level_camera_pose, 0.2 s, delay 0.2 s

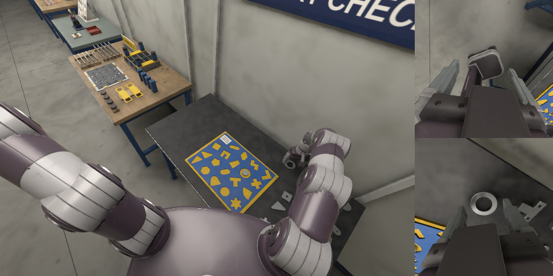R 485 836 448, 0 100 1, 98 0 -21, 74. L -426 679 210, 0 100 0, 65 0 76, 94. Base. Camera 874, 0 80 60, 100 0 0
R621709362500600501598500479074 L393670303500600500565500576094 B500500500

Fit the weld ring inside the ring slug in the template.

R621714362500600501598500479074
